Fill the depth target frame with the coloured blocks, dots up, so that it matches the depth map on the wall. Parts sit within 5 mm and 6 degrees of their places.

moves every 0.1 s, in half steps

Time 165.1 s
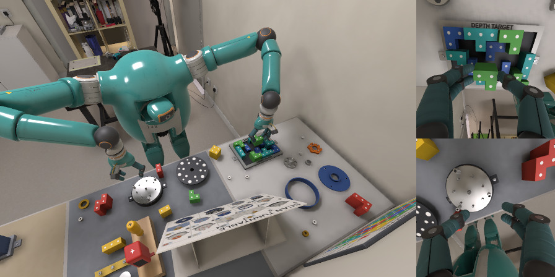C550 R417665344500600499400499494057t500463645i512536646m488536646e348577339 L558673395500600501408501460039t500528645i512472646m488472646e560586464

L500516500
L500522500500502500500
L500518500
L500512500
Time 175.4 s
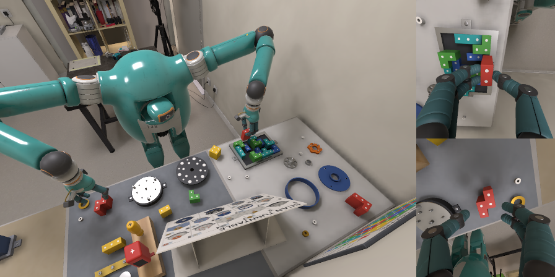C550 R388667321500600499400500494057t500463645i512536646m488536646e324583352 L544665401501600501459500591017t500519645i512485646m488485647e559587471

L500502500494504494500
L499506503
L499510503
L500516500
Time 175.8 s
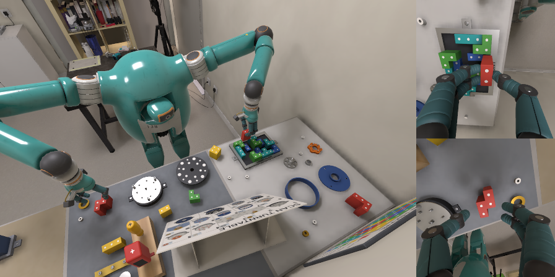C550 R388667321500600499400500494057t500463645i512536646m488536646e324583352 L544666401504600498461504592017t500519645i512485646m488485647e559587472

L499522498
L500524500499500498500
L500524500
L502524499
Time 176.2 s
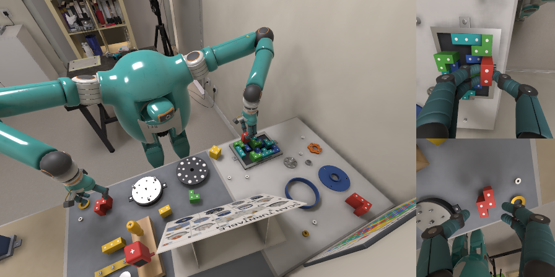C550 R388667321500600499400500494057t500463645i512536646m488536646e324583352 L544671401505600497461504592017t500519645i512485646m488485647e560588471

L501524497
L501520497
L500516500
L500512500
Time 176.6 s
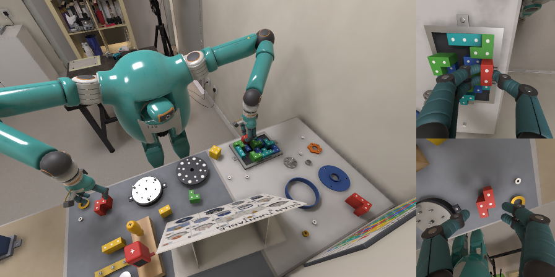C550 R388667321500600499400500494057t500463645i512536646m488536646e324583352 L544675401505600497461504592017t500519645i512485646m488485647e560589469

L500508500
L500504500
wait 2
L500502500t500492497i500505499m500507498
Lt500497499i500502499m500502499
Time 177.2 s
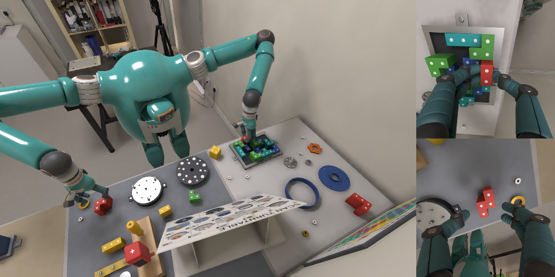C550 R388667321500600499400500494057t500463645i512536646m488536646e324583352 L544677401505600497461504592017t500519645i512485646m488485647e561589468

Lt500501500i500499500m500499500
L500496500t500502500i500498500m500498500
L494476496t500503500i500497500m500497500
L487454485t500504500i500496500m500496500e494484496
L460454456501504502500t500512500i500487500m500486500
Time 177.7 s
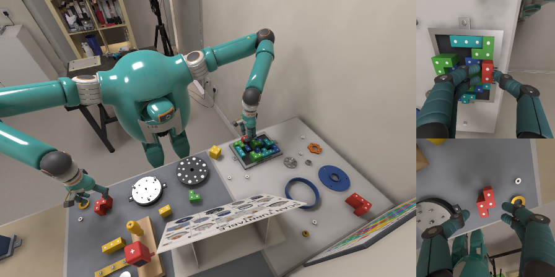C550 R388667321500600499400500494057t500463645i512536646m488536646e324583352 L543672399505600497461504592023t500522645i512482646m488482647e560588468

L433468425501506502500t500516500i500482500m500481500
L417486408503508501500t500513500
L413494403503510501500t500507500
L413498403501510502500e479498366
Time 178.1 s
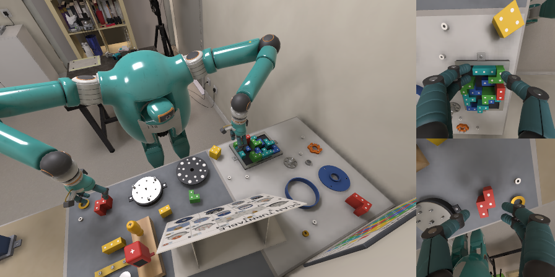C550 R388667321500600499400500494057t500463645i512536646m488536646e324583352 L526667381504600498466503594055t500537645i512465647m488465647e560587444

L412500405501510502500e466498372
L412500407501512502500e455502378
L413500404501512502500e447506385
L413502404501512502500e440512389
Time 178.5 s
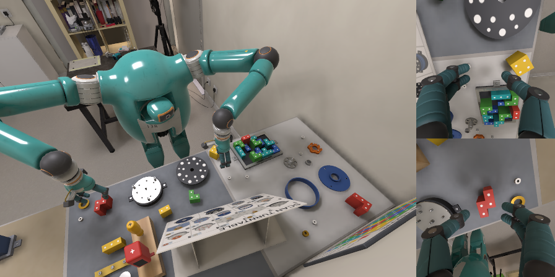C550 R388667321500600499400500494057t500463645i512536646m488536646e324582352 L507667361503600499474501597057t500537645i512464646m488463647e551587417

L413500403499512503500e432514396
L413498404499512503500
L414500406500510500500
L420510413500508500500
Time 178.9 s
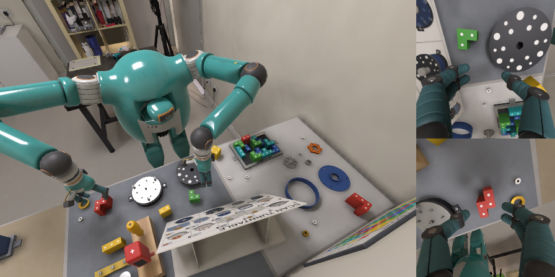C550 R388667321500600499400500494057t500463645i512536646m488536646e324583352 L489667340502600500482500598057t500537645i512464646m488463647e535591396

L431522424498506501500
L457530453
L483532480
L499524496
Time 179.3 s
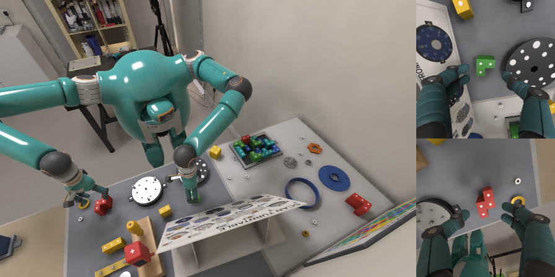C550 R388667321500600499400500494057t500463645i512536646m488536646e324583352 L478672329502600500485500599057t500537645i512464646m488463647e523597386

L500514500
L500506500
hold
hold
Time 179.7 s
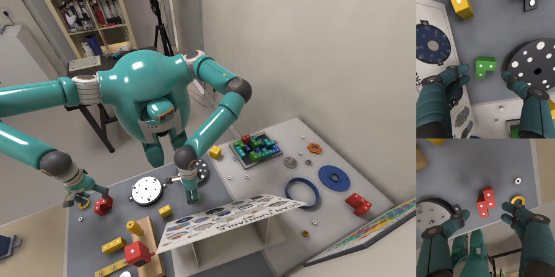C550 R388667321500600499400500494057t500463645i512536646m488536646e324583352 L478674329501600500485501599057t500537645i512464646m488463647e523598386

hold
L500516500t500497500i500502500m500502500
L500530500t500494499i500504499m500505499
L500532500t500498500i500502500m500502500
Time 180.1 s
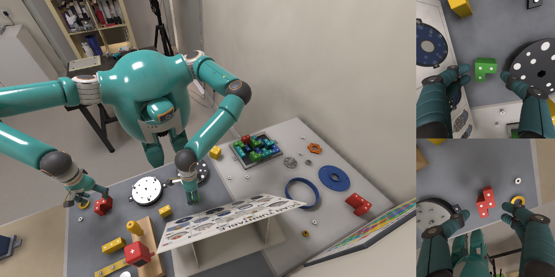C550 R388667321500600499400500494057t500463645i512536646m488536646e324583352 L478678329501600500485500599051t500534645i512466646m488466647e523600385

L500522500
L500514500m500499500
L502510499
Lt500501500
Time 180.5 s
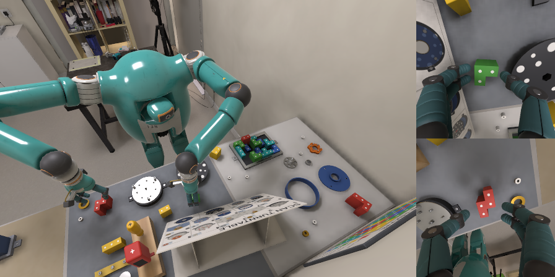C550 R388667321500600499400500494057t500463645i512536646m488536646e324583352 L479681329501600500485501599052t500535645i512466646m488466647e523602385

L501502502
hold
L500500500
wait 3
L500504500t500495500i500505500m500505500
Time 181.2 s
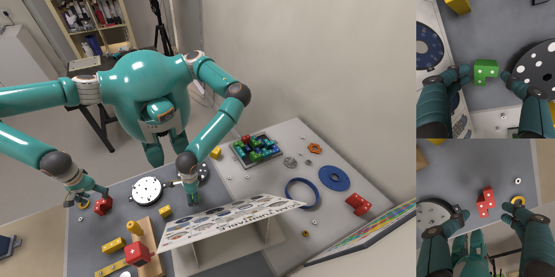C550 R388667321500600499400500494057t500463645i512536646m488536646e324583352 L479681329501600500485501599053t500535645i512466646m488465647e523602385

L500508500
Lt500495500m500505500
Lt500495500i500505500m500505500
Lt500495500i500505500m500505500
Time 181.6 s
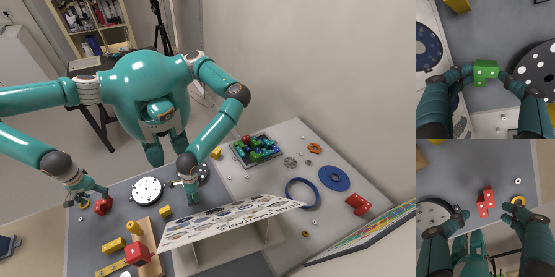C550 R388667321500600499400500494057t500463645i512536646m488536646e324583352 L479682329501600500485501599042t500530646i512471647m488471647e523603385

Lt500495500i500505500m500505500
Lt500498500i500501500m500502500
L500496500t500493498i500504499m500504499e497490499
L500474500t500489497i500507498m500508498
L501446502t500488497i500508498
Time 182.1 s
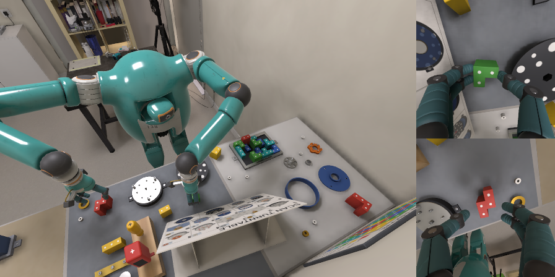C550 R388667321500600499400500494057t500463645i512536646m488536646e324583352 L479680329501600500485501599039t500528646i512472647m488472647e523601385

L508416506501498502500t500488497i500510498m500510498
L520402516503490501500
L541420535502472499500
L560452554500452500500
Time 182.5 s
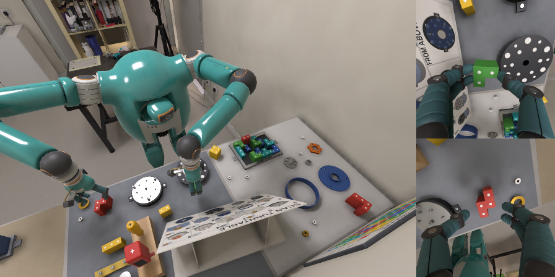C550 R388667321500600499400500494057t500463645i512536646m488536646e324583352 L483662333501600500475500597038t500528646i512472647m488472647e528590391

L569480561500440500500
L569494561502434499500e557474563
L566500560502430499500e550478561
L563500557502428499500e548482562
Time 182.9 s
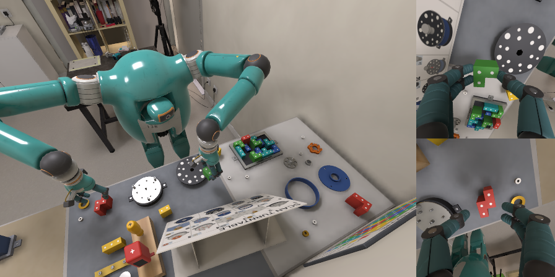C550 R388667321500600499400500494057t500463645i512536646m488536646e324583352 L498660346501600500433501575038t500528646i512472647m488472647e541585404

L563502555503426501500e544486561
L562500553500424500500
L559498552500422500500
L557500551502422499500
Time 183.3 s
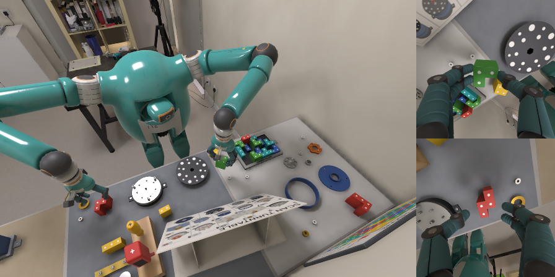C550 R388667321500600499400500494057t500463645i512536646m488536646e324583352 L511660358501600500404501528038t500528646i512472647m488472647e550582418

L557500551502422499500
L556500549500422500500e524492566
L556500549500422500500e520490567
L554500549502422499500
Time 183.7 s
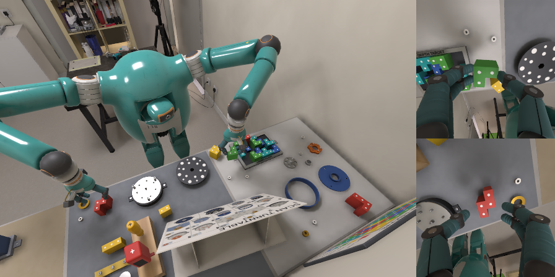C550 R388667321500600499400500494057t500463645i512536646m488536646e324583352 L523660369500600499405500470038t500528646i512472647m488472647e555581433

L555500551502422499500
L557500551502422499500
L557500553500422500500
L557500553500422500500
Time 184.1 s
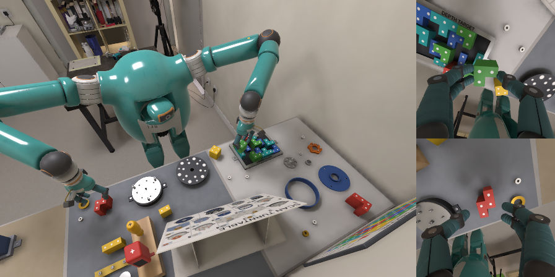C550 R388667321500600499400500494057t500463645i512536646m488536646e324583352 L535660380500600500437500422038t500528646i512472647m488472647e559582448

L560500554502424499500
L560500554502426499500
L563500555500428500500
L566500558500430500500
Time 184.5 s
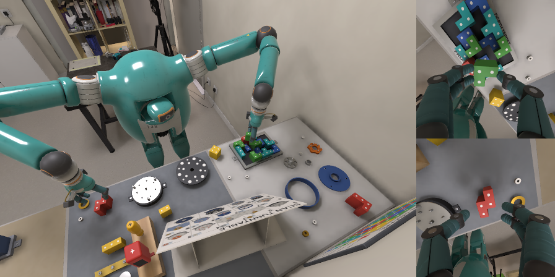C550 R388667321500600499400500494057t500463645i512536646m488536646e324583352 L548660392500600500488500401038t500528646i512472647m488472647e560584464

L569502561502432499500
L569506561502438499500
L563522557502450499500
L552540548500462500500
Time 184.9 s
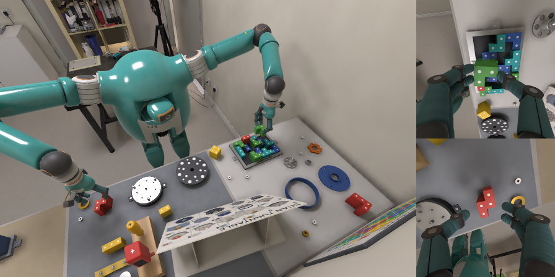C550 R388667321500600499400500494057t500463645i512536646m488536646e324583352 L562662405500600500532500405038t500528646i512472647m488472647e558587477

L530544526499480498500
L509536509
L500522500
L500512500
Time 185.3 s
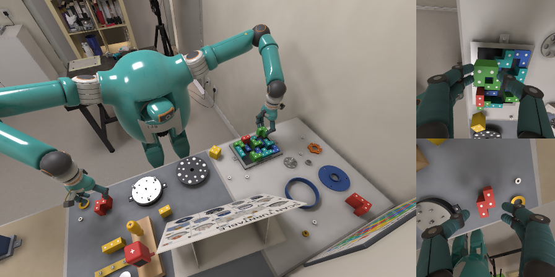C550 R388667321500600499400500494057t500463645i512536646m488536646e324583352 L566670408500600500541500409038t500528646i512472647m488472647e558588479

L500506500
hold
hold
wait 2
L497502499502498499500
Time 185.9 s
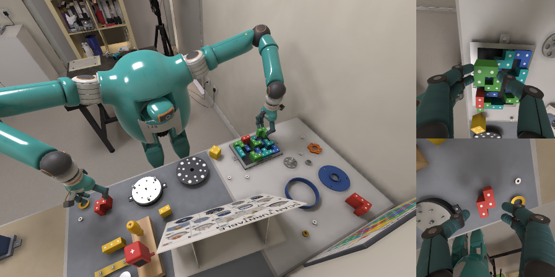C550 R388667321500600499400500494057t500463645i512536646m488536646e324583352 L566671408500600500541500409038t500528646i512472647m488472647e558588478

L496506499504496501500
L496508499
L498510501
L500516500500498500500
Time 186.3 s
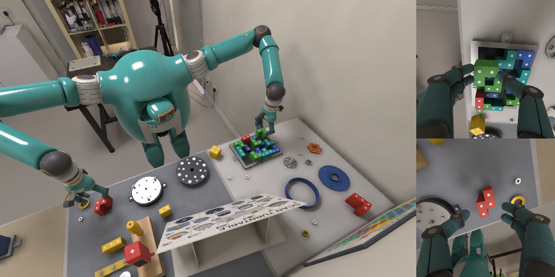C550 R388667321500600499400500494057t500463645i512536646m488536646e324583352 L566673408500600502542502409038t500528646i512472647m488472647e558588477

L499522498
L499526498
L501524497499502498500
L502520499
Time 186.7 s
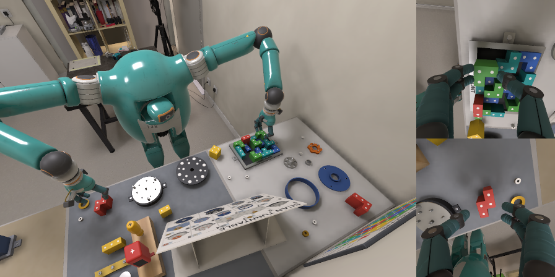C550 R388667321500600499400500494057t500463645i512536646m488536646e324583352 L566678408501600502543502410038t500528646i512472647m488472647e559588475

L500514500
L500510500
L500506500
L500504500
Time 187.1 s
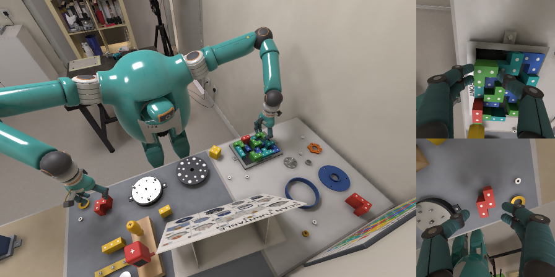C550 R388667321500600499400500494057t500463645i512536646m488536646e324583352 L566680408501600502542501409038t500528646i512472647m488472647e559589474

hold
hold
Lt500491498i500507498m500507498
L500500500501498502500t500497499i500502499m500502499
Lt500501500i500499500m500499500
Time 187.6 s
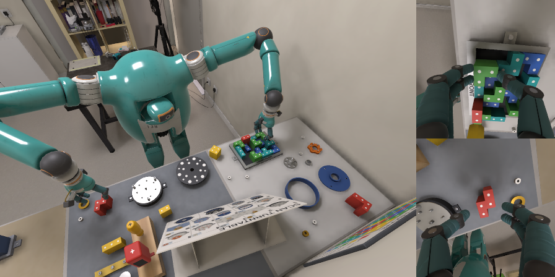C550 R388667321500600499400500494057t500463645i512536646m488536646e324583352 L566680408500600502543502410040t500528646i512472647m488472647e559589473

L500496500500500500500t500502500i500498500m500498500
L497474499t500503500i500497500m500497500
L488450496t500504500i500496500m500496500
L454440484500494500500t500508500i500493500m500493500
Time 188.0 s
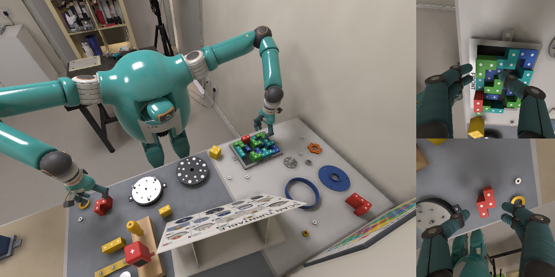C550 R388667321500600499400500494057t500463645i512536646m488536646e324583352 L564673407501600502543501410047t500532646i512468647m488468647e559588475

L421444471500484500500t500506500
L397466463500474500500
L387488459500468500500
L385500458500466500500
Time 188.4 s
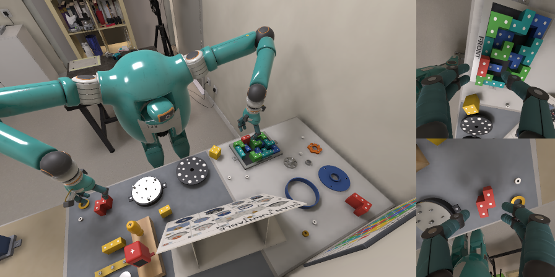C550 R388667321500600499400500494057t500463645i512536646m488536646e324583352 L542667399501600501560500420056t500537646i512464647m488464647e560587469

L385500458499464503500e508486415
L383500459499462503500
L383500459498464501500
L390504461498470501500
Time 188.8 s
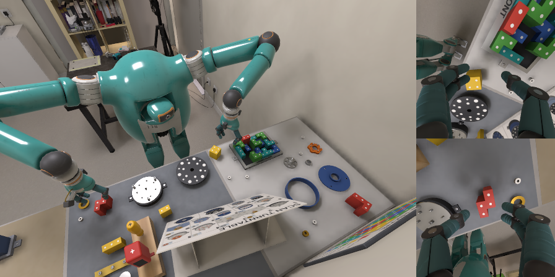C550 R388667321500600499400500494057t500463645i512536646m488536646e324583352 L517667390502600500578499438056t500537646i512464647m488463647e560584448

L402508465498476501500e478492396
L431516477499484503500
L465522489501492502500
L488522496501496502500
